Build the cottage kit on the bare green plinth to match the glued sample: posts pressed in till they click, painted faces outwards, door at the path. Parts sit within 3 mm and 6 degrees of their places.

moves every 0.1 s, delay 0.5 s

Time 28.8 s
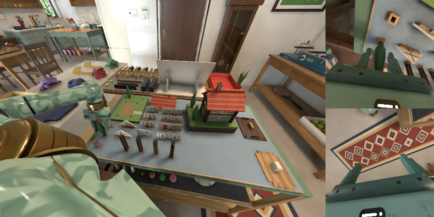C542 R620576182500600500534500594110e577500128 L420619335500594465600500500047e382551295 E539542

L500500500500500500460
L500500500500500500460
L500500500500500500490
L500500500500500500490
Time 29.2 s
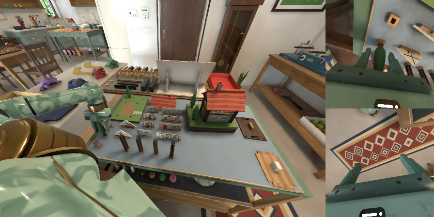C542 R620576182500600500534500594110e577500128 L420620335500594466600500500050e382552295 E539542

L500497500500500500490
L500494500
L500488500
L500482500e499499498
L500481500
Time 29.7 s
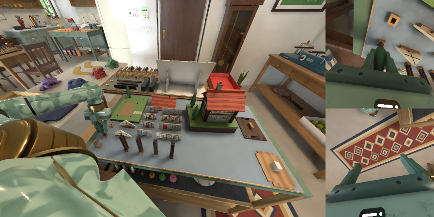C542 R620576182500600500534500594110e577500128 L420620335500594466600500500028e382552295 E539542

L500485500
L500491499
hold
hold
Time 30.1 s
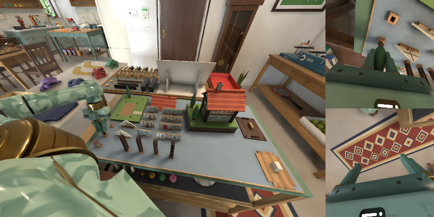C542 R620576182500600500534500594110e577500128 L420616335500594466600500500028e382551295 E539542

hold
L500495501500498499500
L502491504500496499500
L506493510500489500500
